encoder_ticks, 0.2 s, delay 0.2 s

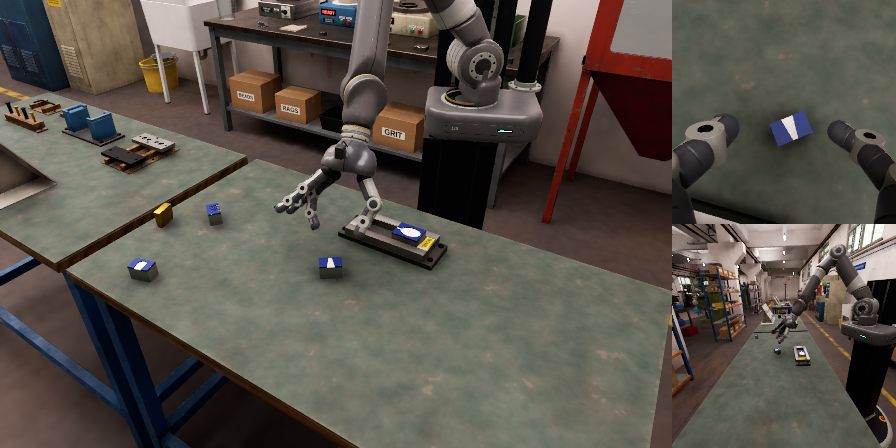R joints 73 29 41 129 21 -5 40, 553 -266 128, 58 -10 -81, -16 -99 0, 76, tips 0 -50 176, 30 123 159, 0 49 178, -30 124 157. Torso joints 803. Camera 1383 -95 708, -81 -17 -56, -19 98 -2
2875,2384,2520,3512,2283,1995,2505,76,0,-50,176,30,123,159,0,49,178,-30,124,157,803

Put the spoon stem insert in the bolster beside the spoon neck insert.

3023,2550,2625,3404,2056,2178,2285,76,0,-51,176,30,125,157,0,49,179,-30,124,158,804
